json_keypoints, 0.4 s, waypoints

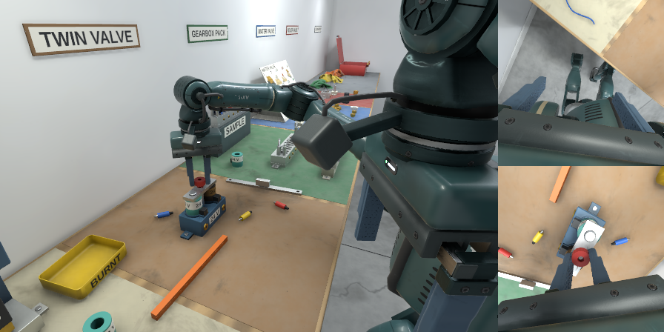R 511 -273 120, 1 -1 -100, 96 29 0, 26. L 256 133 258, 0 0 -100, 0 -100 0, 110. Base. Camera 377 313 453, 2 -89 -45, -100 -3 0
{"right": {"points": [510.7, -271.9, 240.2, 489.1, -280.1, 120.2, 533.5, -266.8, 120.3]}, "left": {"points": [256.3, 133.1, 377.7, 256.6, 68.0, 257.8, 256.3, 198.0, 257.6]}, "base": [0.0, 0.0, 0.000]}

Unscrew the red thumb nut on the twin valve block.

{"right": {"points": [511.2, -270.0, 240.1, 503.8, -287.9, 120.2, 517.2, -253.0, 120.0]}, "left": {"points": [256.0, 133.6, 378.0, 256.4, 68.4, 258.1, 256.1, 198.4, 257.9]}, "base": [0.3, 0.3, 0.000]}
